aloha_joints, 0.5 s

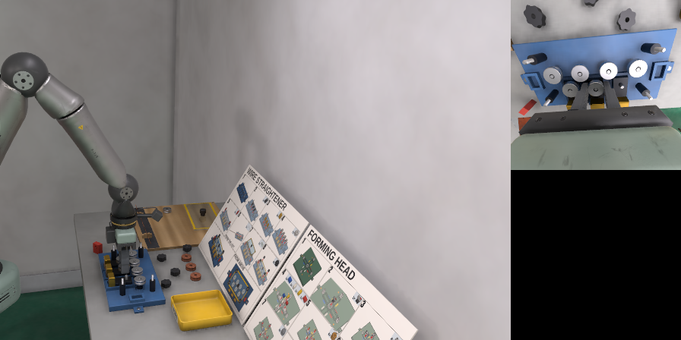R joints 69 21 13 129 -9 31 4, 244 -323 38, 0 0 -100, -80 -60 0, 28. Torso joints 521. Base. Camera -945 -993 807, 91 25 -33, 29 -96 7
[1.204, 0.371, 0.223, 2.254, -0.160, 0.535, 0.071, 0.25, 0.521, 0.000, 0.000, 0.000]

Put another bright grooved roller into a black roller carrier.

[1.200, 0.378, 0.219, 2.255, -0.163, 0.528, 0.074, 0.38, 0.521, 0.000, 0.000, 0.000]
